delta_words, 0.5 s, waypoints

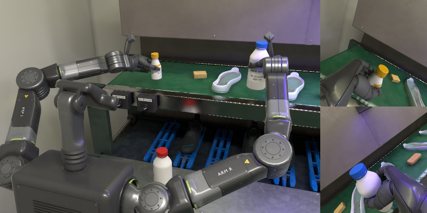R 364 409 1134, -39 39 83, 91 0 42, 64, tips 15 6 124, 21 84 125, 4 85 126, -13 85 122, -28 81 109. L -37 453 1272, 86 46 24, 27 0 -96, 38, tips 16 -18 124, 21 -70 125, 3 -72 125, -12 -69 122, -27 -88 109. Camera 854, -2 45 89, 100 4 0

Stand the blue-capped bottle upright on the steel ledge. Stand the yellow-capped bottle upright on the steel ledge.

R left 74 down 11 near 91 ccw 17 close 15t504534495i500481498m500489499r500495500l500500500 L left 63 up 1 near 105 cw 19 close 15t500469491i499518495m501509497r501505499l500499500
